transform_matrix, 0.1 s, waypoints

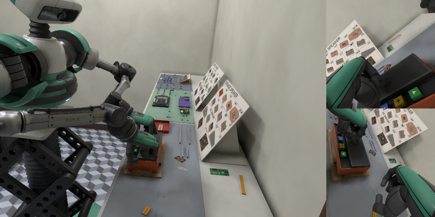R 406 -215 929, 0 0 -100, 77 64 0, 10, tips 18 29 107, 18 64 108, 6 44 74, -10 41 66, -21 39 60. L 421 0 884, 30 -2 -96, -95 8 -30, 0, tips 21 -44 81, 17 -48 124, 6 -44 74, -10 -40 66, -22 -39 60. Base. Camera 453 -794 1347, 2 93 -37, 100 0 5
right matrix: -0.644 0.765 -0.002 0.406 0.765 0.644 0.004 -0.215 0.004 0.001 -1.000 0.929; gripper: 0.010; thumb: 0.018 0.029 0.107; index: 0.018 0.064 0.108; middle: 0.006 0.044 0.074; ring: -0.010 0.041 0.066; little: -0.021 0.039 0.060
left matrix: -0.084 -0.952 0.295 0.421 -0.996 0.081 -0.022 0.000 -0.003 -0.296 -0.955 0.884; gripper: 0.000; thumb: 0.021 -0.044 0.081; index: 0.017 -0.048 0.124; middle: 0.006 -0.044 0.074; ring: -0.010 -0.040 0.066; little: -0.022 -0.039 0.060
base: 0.000 0.000 0.000

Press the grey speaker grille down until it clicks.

right matrix: -0.644 0.765 -0.002 0.407 0.765 0.644 0.004 -0.215 0.004 0.001 -1.000 0.929; gripper: 0.009; thumb: 0.018 0.030 0.107; index: 0.018 0.063 0.107
left matrix: -0.084 -0.953 0.292 0.421 -0.996 0.082 -0.020 0.001 -0.005 -0.293 -0.956 0.864; index: 0.017 -0.049 0.124; little: -0.022 -0.038 0.060
base: 0.000 -0.001 0.000
